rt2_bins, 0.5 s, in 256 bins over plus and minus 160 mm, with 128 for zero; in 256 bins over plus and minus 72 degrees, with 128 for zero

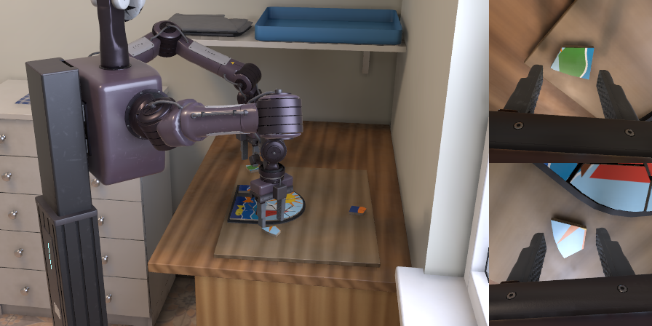R 363 -255 49, 0 1 -100, 100 5 0, 52. L 540 119 51, 0 0 -100, -3 -100 0, 56. Base. Camera -543 -1526 883, 50 77 -39, 84 -54 0

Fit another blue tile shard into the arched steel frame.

0 127 128 124 128 128 128 135 128 129 128 128 128 128 125 128 128 128
